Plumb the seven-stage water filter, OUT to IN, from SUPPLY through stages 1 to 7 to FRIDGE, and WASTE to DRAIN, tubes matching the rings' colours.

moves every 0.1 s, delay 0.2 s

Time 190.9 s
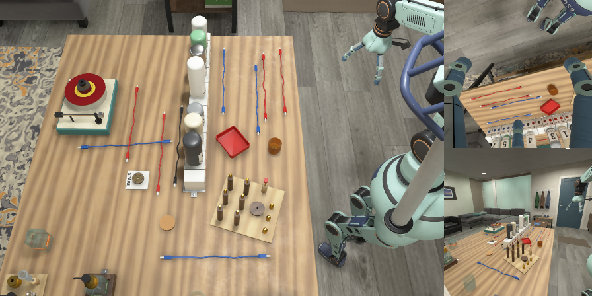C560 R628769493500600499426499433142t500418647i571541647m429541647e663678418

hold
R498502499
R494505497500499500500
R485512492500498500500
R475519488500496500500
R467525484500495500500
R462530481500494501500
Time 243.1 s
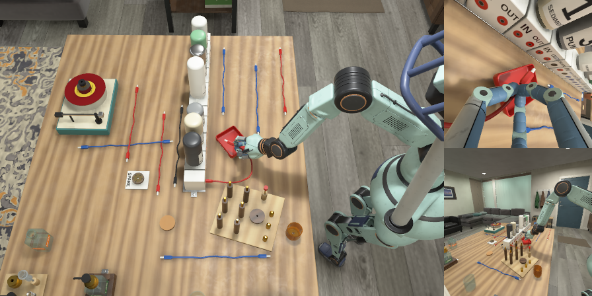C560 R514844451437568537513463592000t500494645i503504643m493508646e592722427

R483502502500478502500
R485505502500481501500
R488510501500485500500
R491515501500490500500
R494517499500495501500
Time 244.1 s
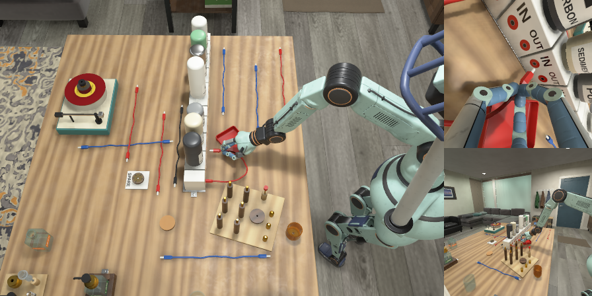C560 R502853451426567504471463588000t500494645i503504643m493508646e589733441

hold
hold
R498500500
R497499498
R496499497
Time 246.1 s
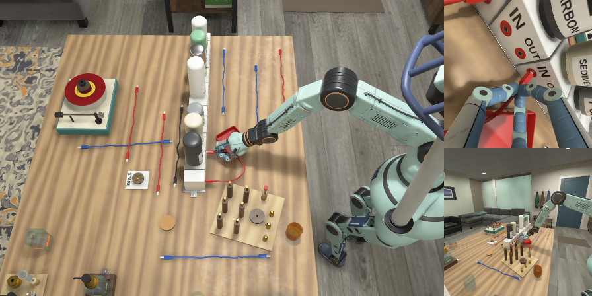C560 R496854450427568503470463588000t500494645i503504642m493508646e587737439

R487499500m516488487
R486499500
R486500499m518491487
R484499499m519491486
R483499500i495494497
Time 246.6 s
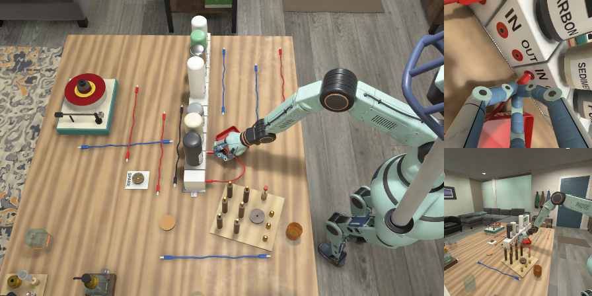C560 R494854450427569503470463588000t500493645i502504641m490503644e587738439

R498502500500500500500i492490495m520492486
Ri492489494m521492486
Ri494493496
Ri496494496
Ri496495496
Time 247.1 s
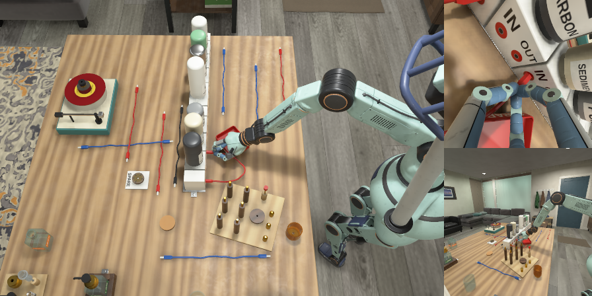C560 R493854450428569503469464588000t500493645i502504642m489503644e587738439

R498502499
R500502499
R503501499
R504501499
R504502499
hold
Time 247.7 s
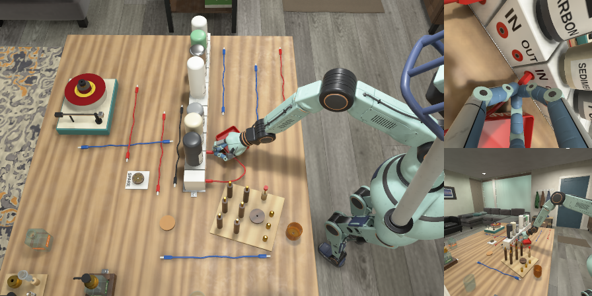C560 R494854450427569503470463588000t500494645i502505642m490503644e587738439

hold
Rt500497500i511503505m503501500
R502501499t500473501i523509504m483513503
Rt500466500i526512504m475518502
R502501500t500462499i520510502m473518501
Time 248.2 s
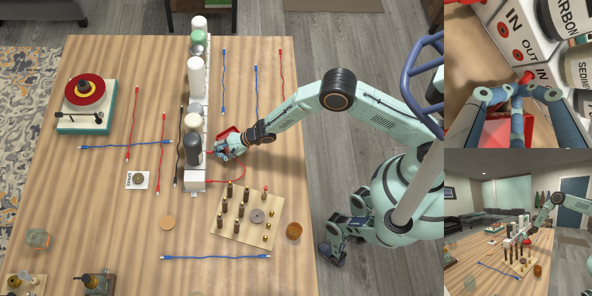C560 R494854450427568504470463588001t500493645i505506643m489504644e587738439

R500498500t500488500m488507501
R500496500t500502501m498500500
R502492500500501500500t500508502m504496501
R504485501500502500500t500506501m504497500
R507477503500505499500
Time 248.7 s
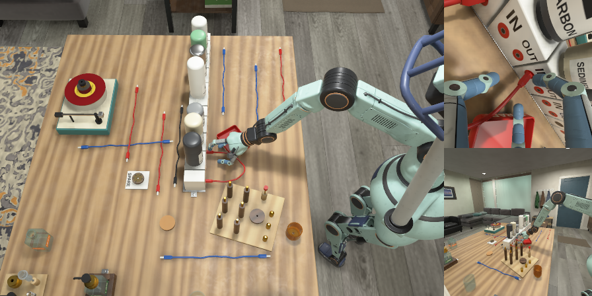C560 R495853450428569504470463588057t500462646i529517647m467519647e587737439

R511473508500508499500t500501500
R516476517500511500500
R521482528500513499500
R524490538500514499500
R526497544500514499500
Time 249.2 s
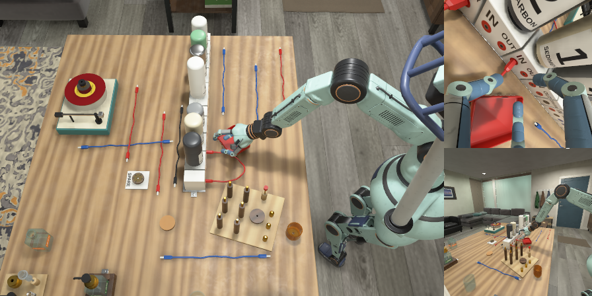C560 R501841456429569514482464591052t500466647i529517647m470517647e592726438

R527501547500514499500
R527502548500514499500
R527501548500514499500
R527501548499514499500
R527501548499514499500
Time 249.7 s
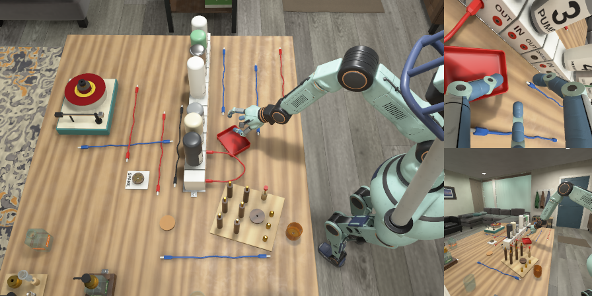C560 R515840481436571531505464593052t500466647i529517647m470517647e599721445

R527502549500514499500
R526501548500514500500
R526501547500514500500
R527501547500514499500
R527501548500514499500
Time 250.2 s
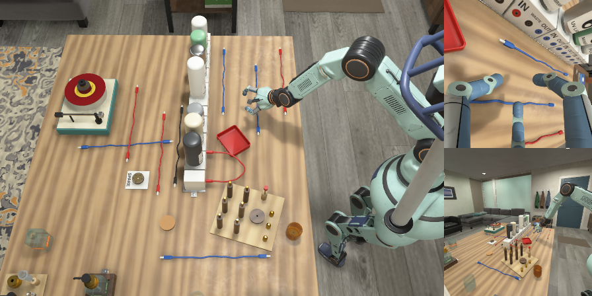C560 R530840507447572545529466589052t500466647i529517647m470517647e604721455

R526501547500514499500
R527502548500514499500
R527502548500514500500
R527501548500514500500
R526501547499514499500
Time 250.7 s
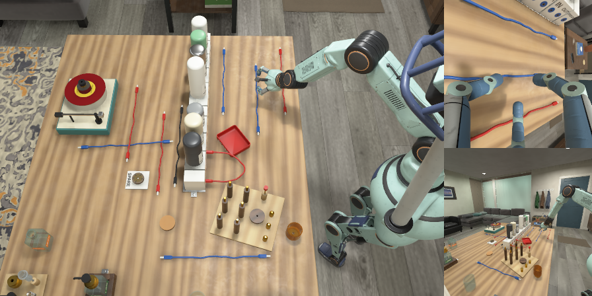C560 R545841534461573557551466579052t500466647i529517647m470517647e609724465

R527501548499514499500
R526501547500514500500
R526501547500514500500
R526502547500514500500
R524503544500514500500
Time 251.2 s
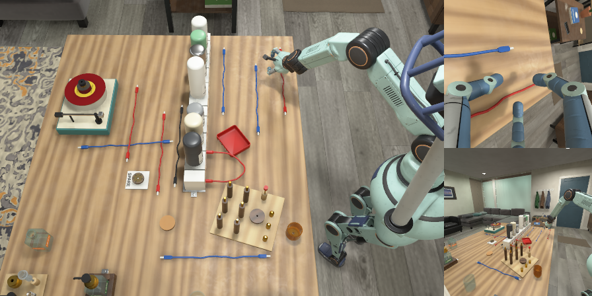C560 R560842560477574564569467564052t500466647i529517647m470517647e614731475

R520509539499514499500
R514515530499514499500
R507520520500512500500
R502519511500510500500
R500514505500507500500
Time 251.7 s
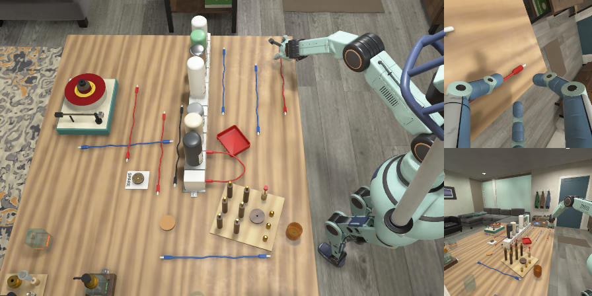C560 R571847581495575566583467545052t500466647i529517647m470517647e616745483

R499509501500504500500
R499504500
hold
hold
R499502503t500505500i496497500m504497500
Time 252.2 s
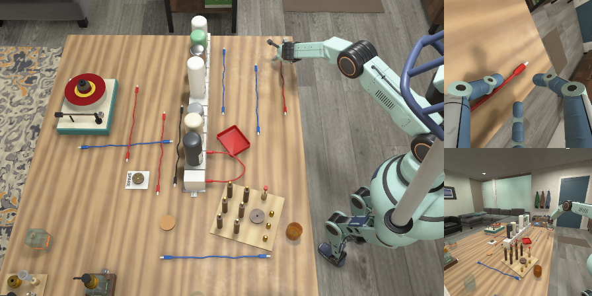C560 R571853583500575566587467537052t500466647i529517647m470517647e614754485

R498505505501501500500
R497510508t500505500i495497500m504497500
R495513510t500505500i495498500m505498500
R496513509501500500500t500505500i495498500m505498500
R498511506t500505500i495497500m505498500
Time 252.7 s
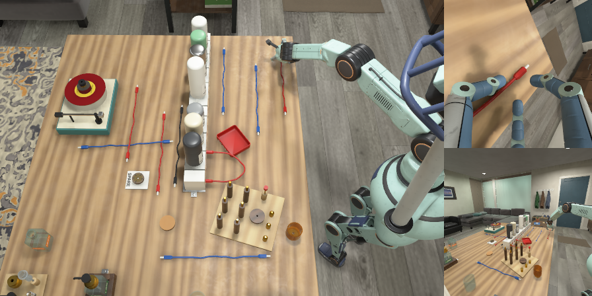C560 R570856585501575567587467536042t500471647i525514647m474514647e614759486

R498508503t500505500i496497500m504497500
R499506502t500505500i496497500m504497500
R499504501t500505500i495497500m504497500
R500504500t500505500i495497500m505498500
R500503500t500505500i495497500m505498500
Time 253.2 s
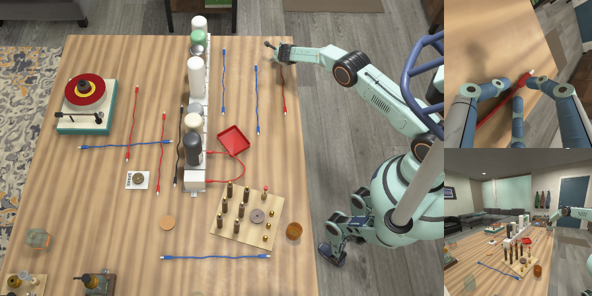C560 R569860588501574567587466536028t500479647i519511647m480511647e614768486

R500504500t500504500i495497500m505497500
Rt500504501i495497500m504497500
Rt500503501i495497500m504497500
Rt500503501i495497500m504497500
Rt500504501i495497500m504497500
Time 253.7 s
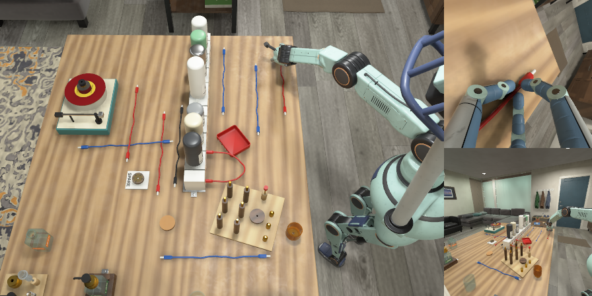C560 R569861588501574567587466536012t500487646i512507647m487508647e613769486

R501501501t500504500i495497499m504497500
R501500501t500505500i494497500m505497500
R501497501500501500500t500506499i495497499m506496499
R500492500t500507499i495497499m507495498
R500484500t500508499i494497499m502498498
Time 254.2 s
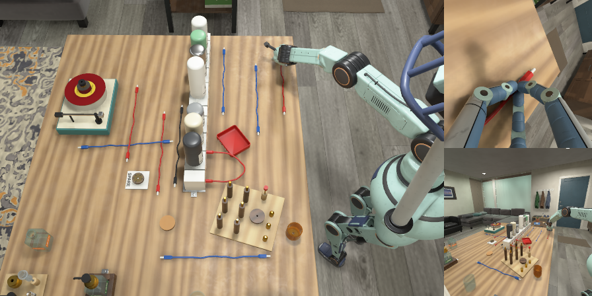C560 R569861588501574567587466536003t500491648i506504648m490507648e614769486

R500478500t500510495i489494494m512492493
R501473500t500525484i471483476m531481476
R500472499t500536470i460476454m543473455
R500476499t500540466i458474446m545472447
R500482500
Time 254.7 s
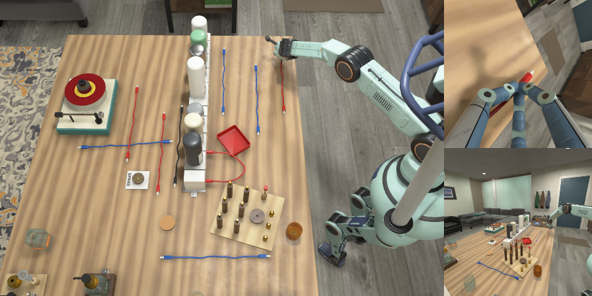C560 R569851588501574567587466535000t500494648i503503648m492506648e614761486

R500490500t500539466
R500497500
hold
hold
Rt500525481i468480467m534479468
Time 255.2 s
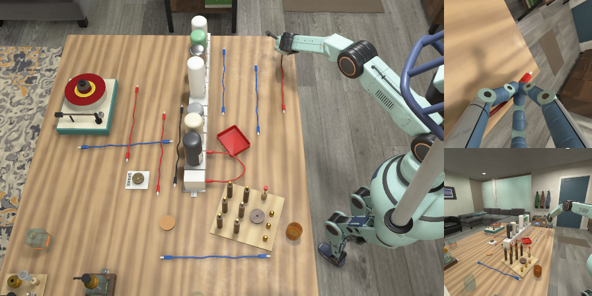C560 R569844588501574567587466535000t500494648i503503648m493506648e614755485

Rt500512490i500498497m512491491
hold
Ri499499496
Ri496497495m514491490
Ri494496493m514491489
